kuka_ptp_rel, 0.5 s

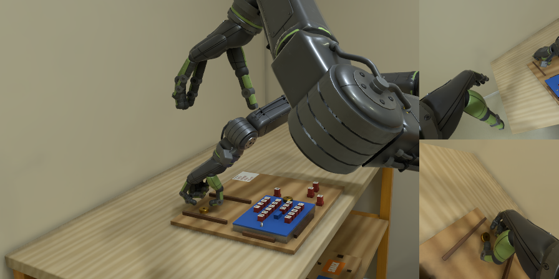R joints 88 16 -105 73 59 -53 62, 621 -25 28, 0 -1 -100, 98 18 0, 19, tips 17 23 106, 17 71 107, 6 44 74, -10 40 66, -21 39 59. L joints 117 57 -73 108 -93 100 -130, 443 254 369, 0 0 -100, -100 0 0, 96, tips 15 12 123, 21 -106 124, 4 -106 125, -13 -107 122, -28 -104 102. Torso joints 417. Base. Camera 147 936 515, 40 -87 -27, -91 -41 -5

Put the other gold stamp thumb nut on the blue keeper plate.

R: PTP_REL {A1 -1.70, A2 -0.31, A3 -0.33, A4 -0.79, A5 -1.65, A6 1.05, A7 0.73}
R: GRIP(12.6)
R: SET_thumb({thumb_x 1.0, thumb_y 5.2, thumb_z 0.0})
R: SET_index({index_x 0.4, index_y -1.5, index_z -0.1})
R: SET_middle({middle_x 0.0, middle_y 0.0, middle_z 0.9})
